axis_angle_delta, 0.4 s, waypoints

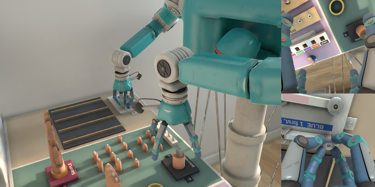R 99 -515 37, 0 0 -100, 83 56 0, 16, tips 0 -14 123, 16 0 123, 0 15 124, -14 0 123. L 350 -46 211, 0 0 -100, 0 -100 0, 126, tips 0 73 123, 73 0 123, 0 -73 123, -73 0 123. Base. Camera 817 310 666, -62 -62 -47, -69 72 -4

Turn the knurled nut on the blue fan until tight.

right position: 0.0 0.0 0.0; rotation: 0.01 0.01 -1.00 48.7; gripper: 0.1; thumb: 0.0 0.4 -0.2; index: -0.6 0.0 -0.2; middle: 0.1 -0.6 -0.3; ring: 0.4 0.0 -0.2
left position: 0.0 0.0 0.0
base: 0.0 0.0 0.0
